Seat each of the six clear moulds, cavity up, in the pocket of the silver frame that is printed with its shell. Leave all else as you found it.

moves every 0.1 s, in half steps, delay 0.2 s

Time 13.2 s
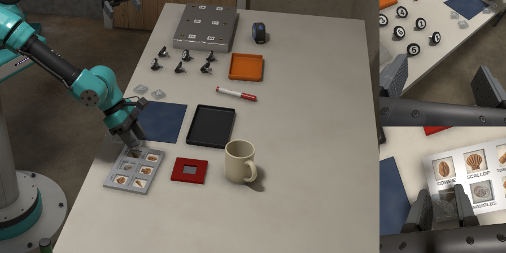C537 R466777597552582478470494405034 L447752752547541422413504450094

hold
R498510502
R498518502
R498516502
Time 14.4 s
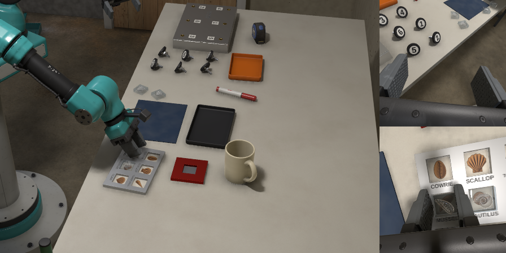C537 R467783596550585485474499404034 L447752752547541422413504450094

R500502500502500500510
hold
hold
hold
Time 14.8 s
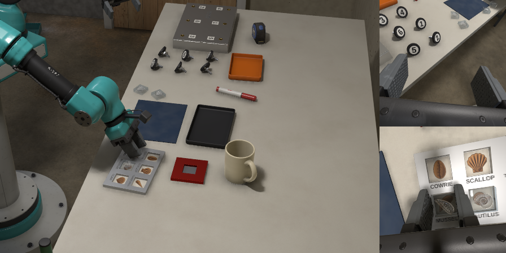C537 R467783596549586487474500403037 L447752752547541422413504450094

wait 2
R498482502500498500500
R495466508500496502500
R480462530500492502500
R464468553500488502508
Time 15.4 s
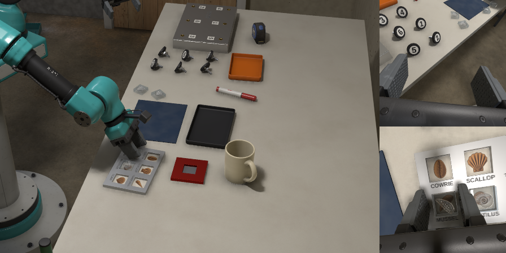C537 R466782596549586487474500403044 L447753752547541422413504450094

R455480566500486502500
R455498568500484504500
R464512553500488504500
R475516534500492502500
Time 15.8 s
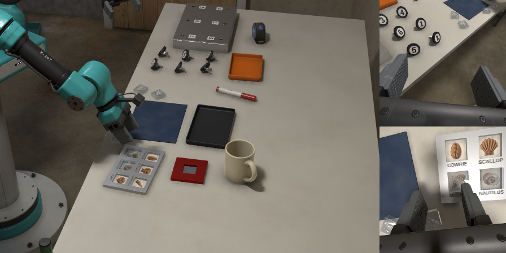C537 R459775606549587491482500402052 L447752752547541422413504450094

R487512517
R496502506502498500500
hold
hold
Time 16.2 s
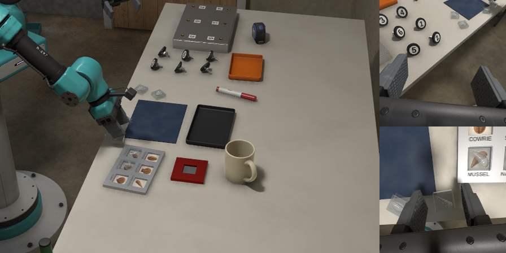C537 R454778614548588494489499401052 L447752752547541422413504450094

R500516500502500502493
R500530502506500504500
R500532502
R498524500502500502500
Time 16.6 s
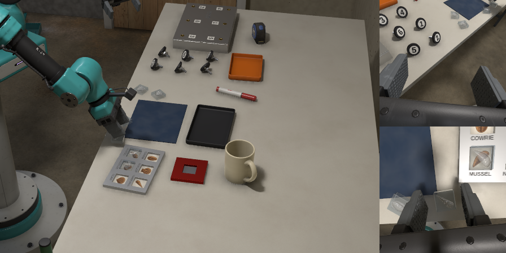C537 R453779614547588495489501401046 L447752752547541422413504450094

hold
R500504500
R500500500500500500460
R500500500500500500460
